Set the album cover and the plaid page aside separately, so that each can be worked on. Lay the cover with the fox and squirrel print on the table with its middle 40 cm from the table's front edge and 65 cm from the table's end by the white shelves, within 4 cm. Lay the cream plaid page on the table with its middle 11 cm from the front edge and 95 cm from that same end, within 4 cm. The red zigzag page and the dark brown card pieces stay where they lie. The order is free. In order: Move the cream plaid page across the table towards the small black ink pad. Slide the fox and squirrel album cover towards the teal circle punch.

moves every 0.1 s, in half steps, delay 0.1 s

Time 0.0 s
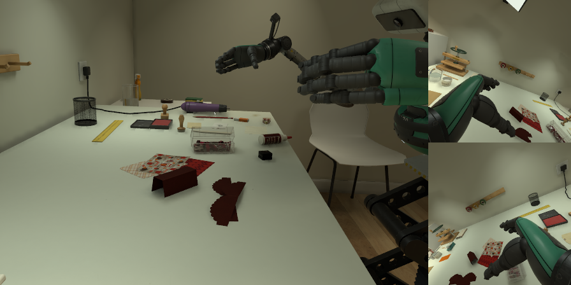C516 R518521536474540412404497527096t515488623i521606624m504606625r487607622l472604602e625545593 L543514377458540581591525534096t515512623i521394624m504394625r487393622l472396602e615577369

hold
R500506500 L498506499
R498524499e499518502 L496522499501500498500e509518490
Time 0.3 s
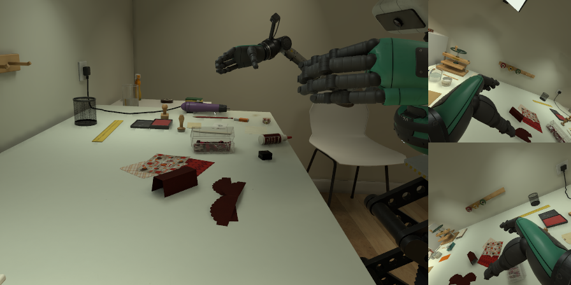C516 R518521536474540412404497527096t515488623i521606624m504606625r487607622l472604602e625545593 L543514377458540581591525534096t515512623i521394624m504394625r487393622l472396602e615577369

R496544501501500498500e494538505 L496542501e511538482
R494562500e491558504 L496558501e509556482
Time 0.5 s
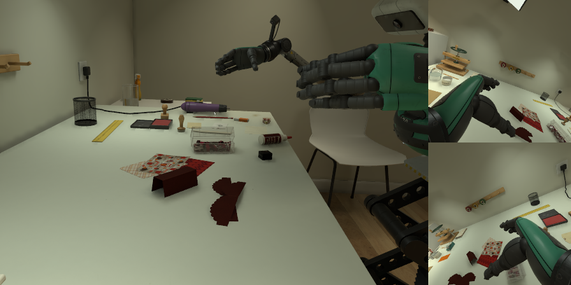C516 R518524536474540412404497528096t515488623i521606624m504606625r487607622l472604602e626546593 L542517376459541581591524534096t515512623i521394624m504394625r487393622l472396602e616578369

R494564500499500498500e491568502 L496560501500500500500e505560489
R498556499e492570500 L499554502e501556490
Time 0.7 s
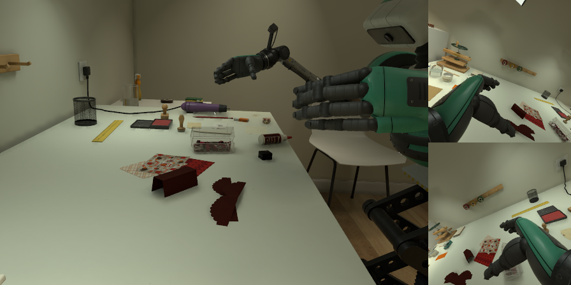C516 R517531536474541412404498528096t515488623i521606624m504606625r487607622l472604602e625552594 L542524376459541581591523534096t515512623i521394624m504394625r487393622l472396602e618584367

R502546499e488568499 L502546501e498552487
R504540499e485566500 L502540501e494550486
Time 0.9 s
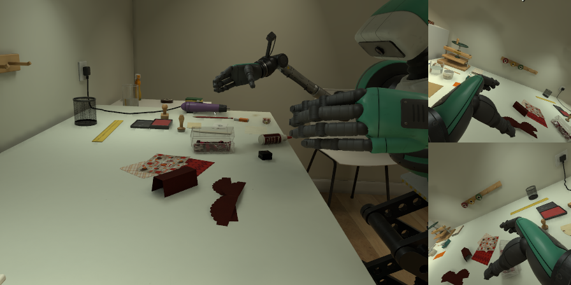C516 R517537536474540412404499528096t515488623i521606624m504606625r487607622l472604602e624559594 L541530377459541581591523534096t515512623i521394624m504394625r487393622l472396602e618590366

R504538499e485568500 L502538499e492548485
R504530501499500502500e484566499 L504532499e490544483
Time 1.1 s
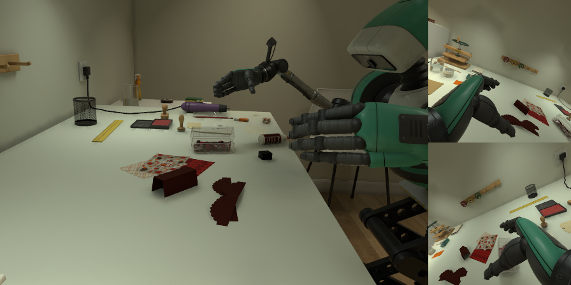C516 R517541536474540412404499528096t515488623i521606624m504606625r487607622l472604602e623566594 L541534377459541581591523534096t515512623i521394624m504394625r487393622l472396602e617595365

R506514500e480552503 L506518500499500502500e490534478
R506498500501498504500e487528502 L508502500e494516484
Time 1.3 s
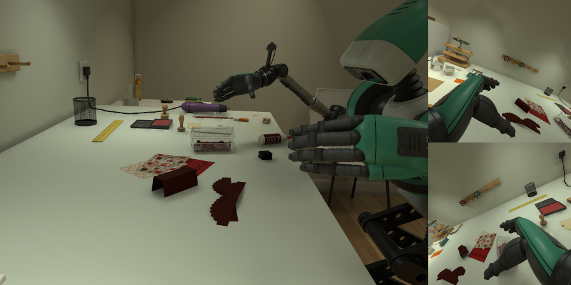C516 R517544536474540412404498528096t515488623i521606624m504606625r487607622l472604602e621573593 L542537376459541581591524535096t515512623i521394624m504394625r487393622l472396602e617600363

Re494508500 L506494502
hold
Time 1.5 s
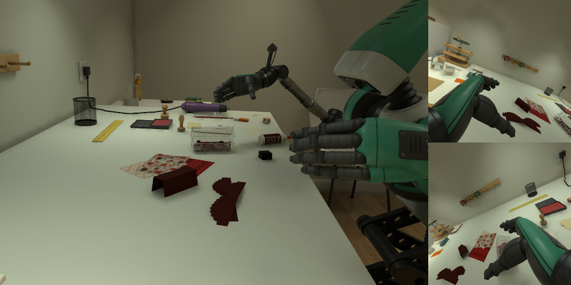C516 R518543536474540412404497527096t515488623i521606624m504606625r487607622l472604602e619576594 L542537377458541581591524535096t515512623i521394624m504394625r487393622l472396602e616602361

hold
R498504499 L498504499
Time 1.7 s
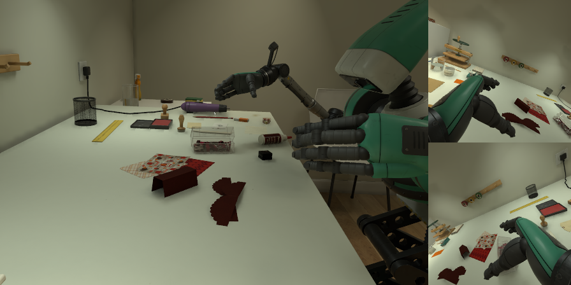C516 R519543536474540412404496527096t515488623i521606624m504606625r487607622l472604602e619576594 L543536377458541581591525535096t515512623i521394624m504394625r487393622l472396602e616601360

hold
R500500500e508486507
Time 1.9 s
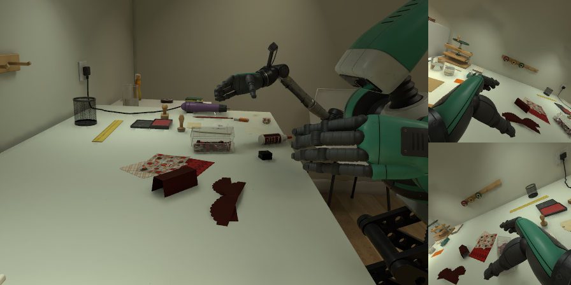C516 R518543536474540412404497527096t515488623i521606624m504606625r487607622l472604602e620576594 L543537377458541581591524535096t515512623i521394624m504394625r487393622l472396602e616601361

Re521466512 L500500500499500502500
Re527456514
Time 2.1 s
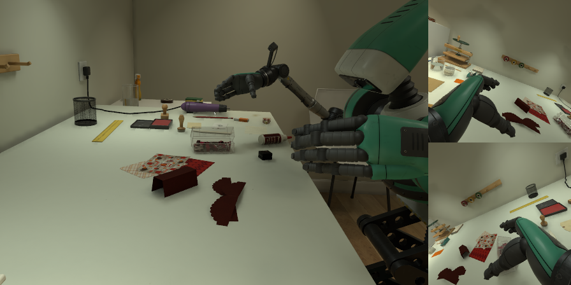C516 R518543536474540412404497527096t515488623i521606624m504606625r487607622l472604602e620575594 L543537377458541581591524534096t515512623i521394624m504394625r487393622l472396602e616601361

Re526456512
Re520460510
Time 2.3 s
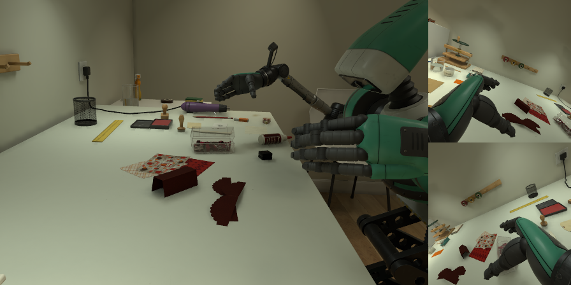C516 R518543536474540412404497527096t515488623i521606624m504606625r487607622l472604602e623571596 L543536377458541581590525534096t515512623i521394624m504394625r487393622l472396602e616602361

Re519464507
Re515470506
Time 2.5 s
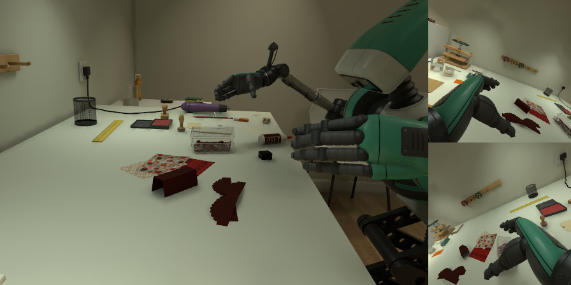C516 R518543536474540412404497527096t515488623i521606624m504606625r487607622l472604602e625567597 L543537377458541581590525534096t515512623i521394624m504394625r487393622l472396602e616602361

Re513472504
Re510478503
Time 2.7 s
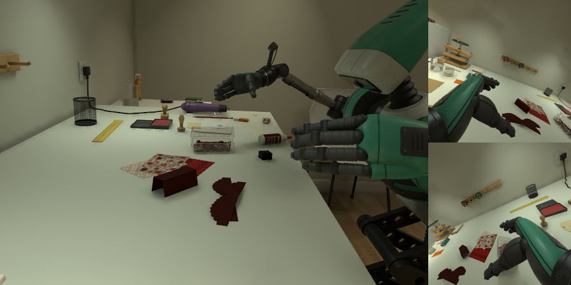C516 R518543536474540412404497527096t515488623i521606624m504606625r487607622l472604602e626563597 L543537377458541581590525534096t515512623i521394624m504394625r487393622l472396602e616602361

R500496500e510478503
Re508480502
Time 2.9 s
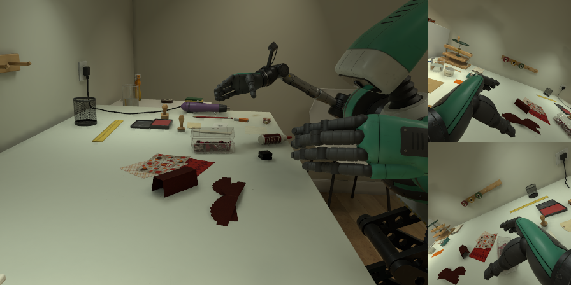C516 R518543536474540412404497527096t515488623i521606624m504606625r487607622l472604602e627561597 L543537377458541581590525534096t515512623i521394624m504394625r487393622l472396602e616602361

hold
Re506484502
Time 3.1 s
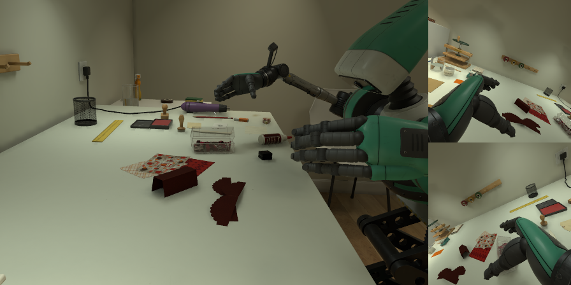C516 R518543536474540412404497527096t515488623i521606624m504606625r487607622l472604602e628559598 L542537377458541581590525534096t515512623i521394624m504394625r487393622l472396602e616602361

hold
hold
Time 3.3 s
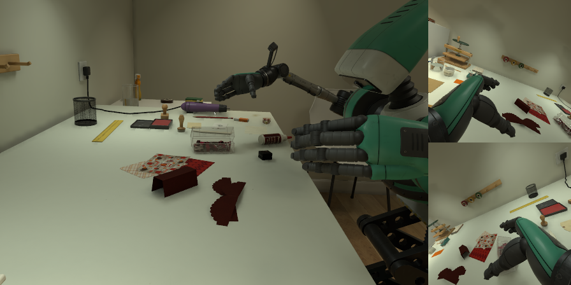C516 R518543536474540412404497527096t515488623i521606624m504606625r487607622l472604602e629558598 L542537377458541581590525534096t515512623i521394624m504394625r487393622l472396602e616602361

hold
hold
hold
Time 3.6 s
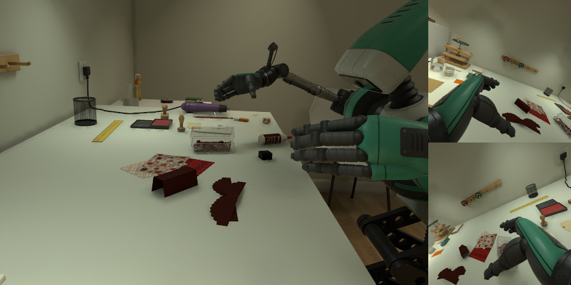C516 R518543536474540412404497527096t515488623i521606624m504606625r487607622l472604602e629557598 L542537377458541581590525534096t515512623i521394624m504394625r487393622l472396602e616602361

Rt501500500i500501500
Rt520512503i501507497m500504500r500501500
Rt550542495i502517492m500514497r499509497l499502499
Rt558571477i504531479m500534488r498516493l495508495
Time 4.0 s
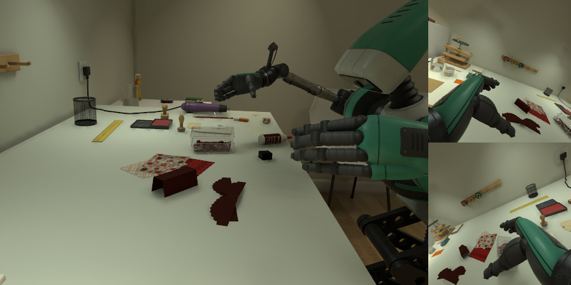C516 R518543536474540412404497527096t520490624i521606624m504607625r487607622l472604602e629557598 L542537377458541581590525534096t515512623i521394624m504394625r487393622l472396602e616602361

Rt533588458i505530478m500534485r496529483l491514489
Rt494577456m501528483l490514486
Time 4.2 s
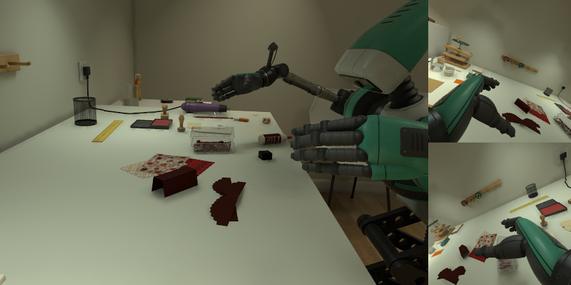C516 R518543536474540412404497527082t564525619i523622617m504623622r487615619l470607601e629557598 L542537377458541581590525534096t515512623i521394624m504394625r487393622l472396602e616602361

Rt478548471m501514488r497519484l493509490
Rt483519489i500502498
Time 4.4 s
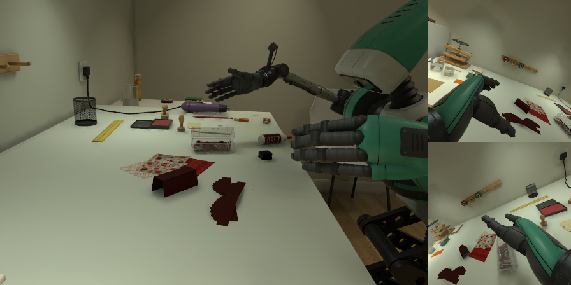C516 R518543536474540412404497527045t576583587i526639603m504646610r484635607l464617593e629557598 L542537377458541581590525534096t515512623i521394624m504394625r487393622l472396602e616602361

Rt496500502i496488511m499491507r499503497
Rt496485510i490457526m499449520r500479514l500492505
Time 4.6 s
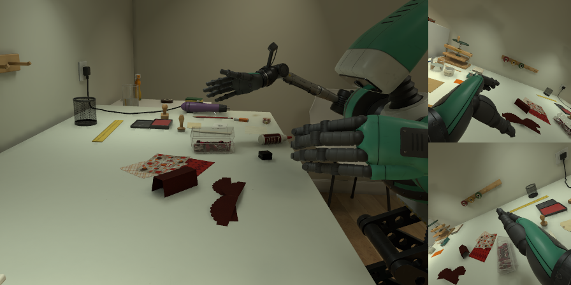C516 R518543536474540412404497527029t560602575i527641600m505650607r483642600l461618591e629557598 L542537377458541581590525534096t515512623i521394624m504394625r487393622l472396602e616602361

Rt489472513i491428525m500408498r504426517l506456514
Rt476461506i496428513m502409464r507403481l514426493
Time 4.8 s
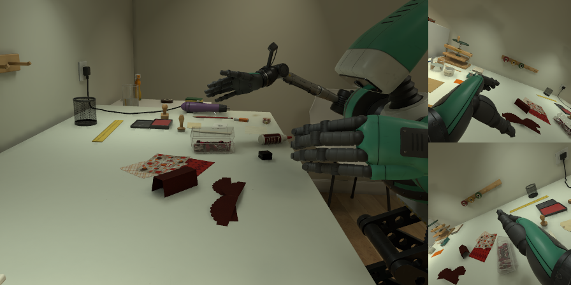C516 R518543536474540412404497527018t558597581i522626614m504634620r482638604l461617592e629557598 L542537377458541581590525534096t515512623i521394624m504394625r487393622l472396602e616602361

Rt470459495i500449499m503449448r507426453l515435465
Rt477470493i501476496l518469457
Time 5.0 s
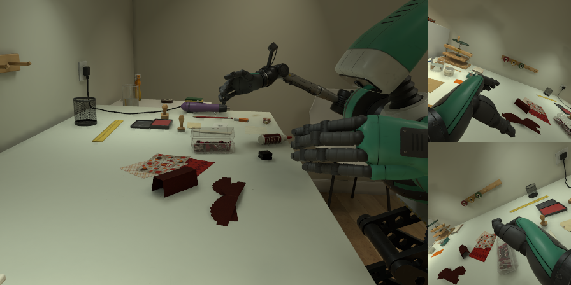C516 R518543536474540412404497527000t546576589i517573629m504558609r487569614l460569603e629557598 L542537377458541581590525534096t515512623i521394624m504394625r487393622l472396602e616602361

Rt486482497m500499489
Rt494494498i500497499m500500496r500499493l500500492
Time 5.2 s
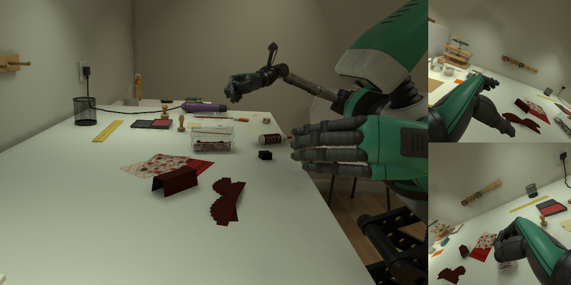C516 R518543536474540412404497527000t529551583i517552626m506544578r490540574l478540569e629557598 L542537377458541581590525534096t515512623i521394624m504394625r487393622l472396602e616602361

R497496495502500501500t497497498i500498499r500501496l500500497 L498498506498502501500
R485484481513498506500r500501497l500500499 L484490527490508505500
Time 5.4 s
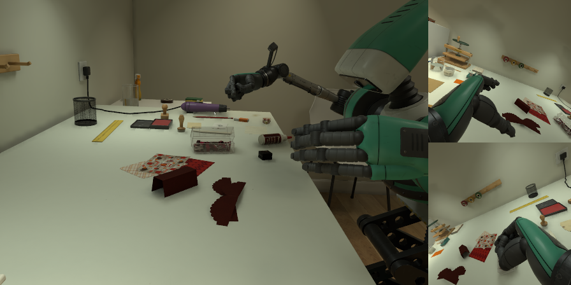C516 R518543536474540412404497527000t523545583i517550625m506544576r490539569l478539561e629557598 L542537377458541581590525534096t515512623i521394624m504394625r487393622l472396602e616602361

R470474468526494510500i500498500 L467482549478514510500
R462470460533492514500i500497499 L455478562473518515500
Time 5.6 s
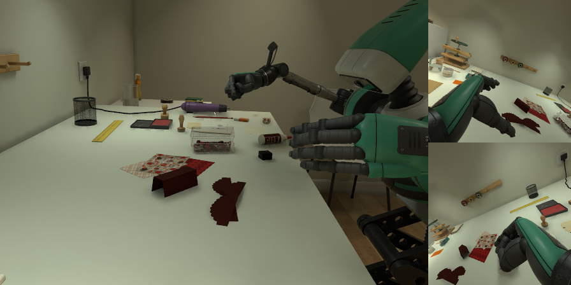C516 R517542535474542413404495527000t522544581i517548624m506544574r490540567l478539560e627555598 L542536379459542581591527532096t515512623i521394624m504394625r487393622l472396602e615601360

R460472459533492514500i500498499 L452478565470520516500
R462478458533492514500i500501500 L453478568470520518500
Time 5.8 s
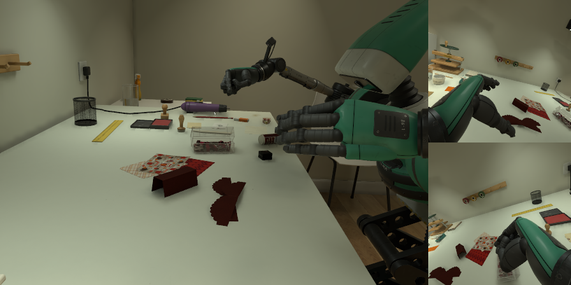C516 R514540532474549417403490524000t522544580i517548624m506544574r490540566l478539560e622550598 L538535383461547580591532525096t515512623i521394624m504394625r487393622l472396602e613597358

R462484458533492514500 L453478568470520518500
R462492458533492514500 L453478568472520517500
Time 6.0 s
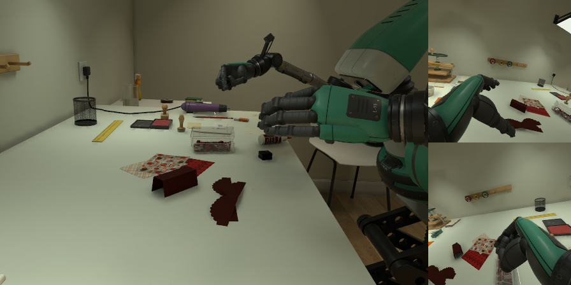C516 R509538527474559423403481518000t522544580i518546623m506544574r490540566l478539560e616544597 L533533391465554576590541512096t515512623i521394624m504394625r487393622l472396602e610592354

R462498460533492514500 L453478570472520517500
R464508458533492514500e450464479 L453482570472522519500
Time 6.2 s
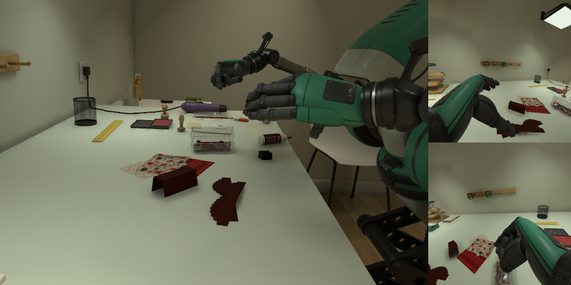C516 R505537523474566430404475512000t522544580i517548624m506544574r490540566l478539560e611539596 L528531398467560573588547501096t515512623i521394624m504394625r487393622l472396602e607586351

R464518458533492514500e454472480 L453484568472522519500
R464528458532492513500 L454488564474520517500
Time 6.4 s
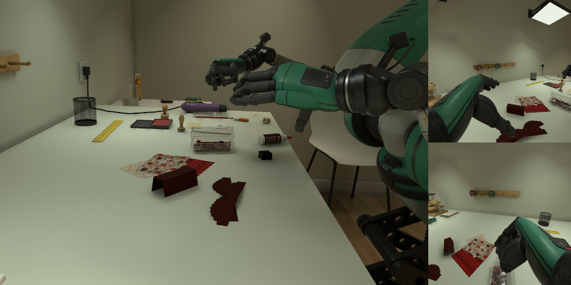C516 R502538519472573438405469506000t522544580i517548624m506544574r490540566l478539560e606535594 L523529405469565569585551489096t515512623i521394624m504394625r487393622l472396602e605579348

R466532461532492513500 L457488561475518516500e470424489
R466544461532492513500 L456494558477520516500e433468514
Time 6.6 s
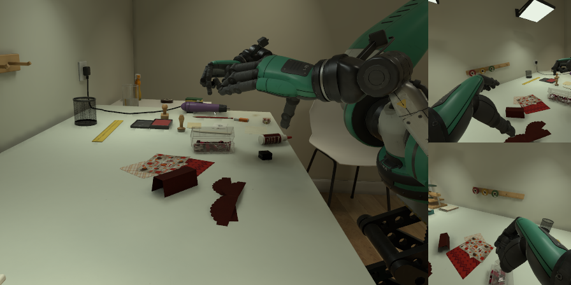C516 R498541515471578445407464499000t522544580i517548624m506544574r490540566l478539560e601532591 L519529411471570565581554477096t515512623i521394624m504394625r487393622l472396602e603569345

R464552460532492513500 L453496561476522518500e403502539
R462564458532492513500 L450502567474524517500
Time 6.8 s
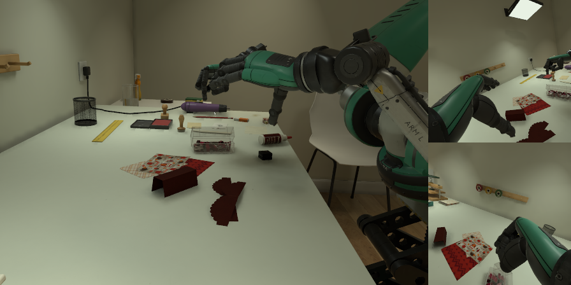C516 R495545511469583453408461492000t522544580i517548624m506544574r490540566l478539560e597529589 L515528416471574560576556467096t515512623i521394624m504394625r487393622l472396602e598565346

R462566458533492514500 L451502569474524519500
R466572459533492514500 L454506566474524519500
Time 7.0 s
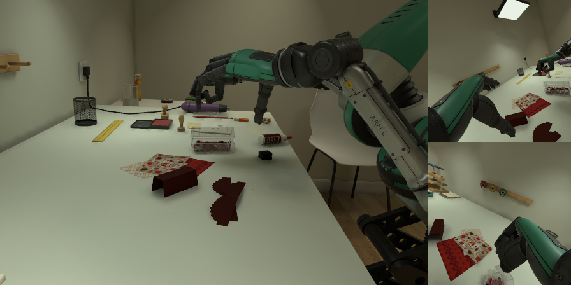C516 R490551508466586462410458485000t522544580i517548624m506544574r490540566l478539560e593528586 L510528423472578556570557456096t515512623i521394624m504394625r487393622l472396602e587566351

R467572461530492513500 L454512566475524520500
R472566467526494512500e454508470 L453516563475524520500
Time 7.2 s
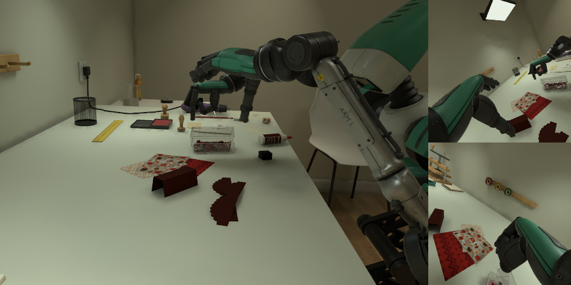C516 R487559504463588471413456477000t522544580i517548624m506544574r490540566l478539560e588526582 L505529430471581551561556445096t515512623i521394624m504394625r487393622l472396602e578566357

R477554472521496508500e460512474 L453522563475524520500
R486530483513498506500 L454526559475524520500
